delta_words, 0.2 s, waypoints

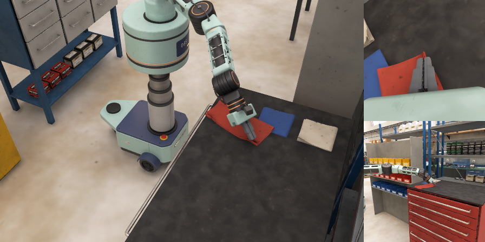R 244 1003 923, 44 67 -60, -81 0 -59, 1. Camera 2025, -1 70 72, 100 1 0

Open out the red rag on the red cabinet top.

R right 8 down 2 tipaway 0 close 1
